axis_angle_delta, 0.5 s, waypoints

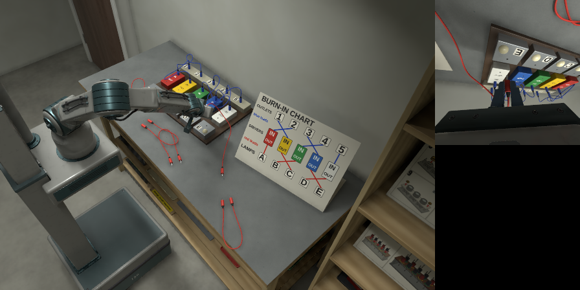R 544 -208 132, 57 28 -77, -45 90 0, 11. Base. Camera -138 -1042 1164, 44 49 -75, 74 -67 -1

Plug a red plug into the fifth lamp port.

position: 0.1 0.1 -3.2; rotation: 0.30 -0.58 0.75 6.9; gripper: 0.6
base: 0.0 0.0 0.0
